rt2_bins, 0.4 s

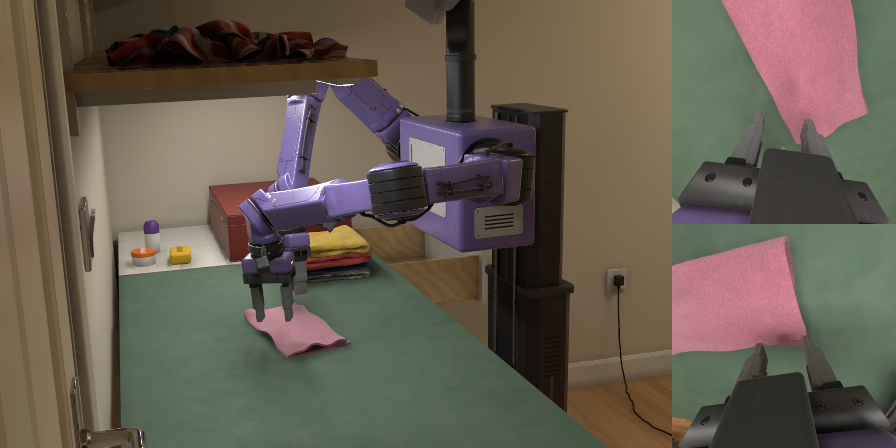R 403 -111 838, 1 14 -99, 13 -98 -14, 48. L 495 85 849, -7 -3 -100, -88 46 5, 48. Base. Camera 820 1683 1398, -27 -94 -22, -96 28 -4

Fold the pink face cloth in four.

0 129 128 127 129 123 128 125 130 112 128 128 131 87 126 128 128 128
